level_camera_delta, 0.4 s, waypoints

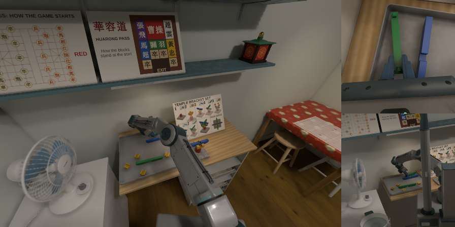R -135 717 684, 45 84 31, 57 0 -82, 15. Base. Camera 746, 0 60 80, 100 0 0

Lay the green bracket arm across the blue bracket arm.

R536414452497478505494 B500500500
